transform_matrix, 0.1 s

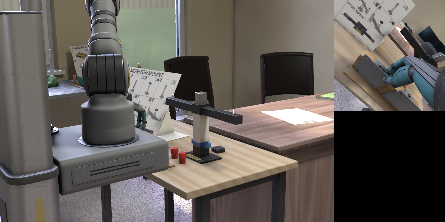R 337 361 105, 1 1 -100, 100 1 1, 0, tips 13 35 104, 20 44 106, 5 44 104. Base. Camera -418 -994 514, 53 82 -22, 83 -55 -2
matrix: -0.011 1.000 0.007 0.337 1.000 0.011 0.007 0.361 0.007 0.007 -1.000 0.105; gripper: 0.000; thumb: 0.013 0.035 0.104; index: 0.020 0.044 0.106; middle: 0.005 0.044 0.104
base: 0.000 0.000 0.000

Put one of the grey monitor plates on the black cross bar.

matrix: -0.011 1.000 0.012 0.338 0.997 0.010 0.076 0.360 0.076 0.013 -0.997 0.106; thumb: 0.019 0.069 0.081; index: 0.014 0.024 0.095; middle: 0.003 0.028 0.093
